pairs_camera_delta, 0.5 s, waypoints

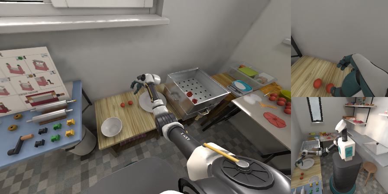R -99 -57 809, -55 69 48, -37 -71 59, 57, tips 15 11 124, 24 83 125, 6 83 126, -9 40 66, -22 39 60. Base. Head -22 42. Camera 1322, 5 -65 -76

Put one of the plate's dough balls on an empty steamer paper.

position x=-4 y=+38 z=+46 rotation rx=+0.4 ry=+0.0 rz=+0.0 grip=-1 thumb thumb_x=-1 thumb_y=+0 thumb_z=+0 index index_x=+0 index_y=+0 index_z=+0 middle middle_x=+0 middle_y=+0 middle_z=+0 ring ring_x=+0 ring_y=+0 ring_z=-1 little little_x=+0 little_y=+0 little_z=-1 | base forward=+0 left=+0 turn_left=+0.0 | head pan=+0.1 tilt=+0.0
